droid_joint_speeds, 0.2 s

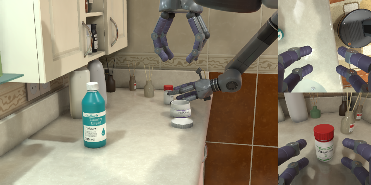R joints 47 99 -102 76 -100 -35 -65, 508 -789 923, 91 -26 -32, -27 -96 -1, 73, tips 22 -46 176, 22 47 176, -22 46 176, -22 -46 176. L joints 97 6 -81 80 -85 101 -125, 493 -170 1198, 0 0 -100, -94 35 0, 52, tips 22 35 176, 22 -36 176, -22 -35 176, -22 35 176. Torso joints 725. Camera 498 815 1340, 11 -96 -24, -99 -11 -1

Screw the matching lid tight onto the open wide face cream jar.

[-0.02, 0.07, -0.01, 0.08, 0.02, -0.03, -0.03, 0.51, 0.000, 0.000, 0.000, 0.000, 0.000, 0.000, 0.000, 0.000, 0.000, 0.000, 0.000, 0.000, 0.00, 0.00, 0.00, 0.00, 0.00, 0.00, 0.00, 0.66, 0.000, 0.000, 0.000, 0.000, 0.000, 0.000, 0.000, 0.000, 0.000, 0.000, 0.000, 0.000, 0.000]
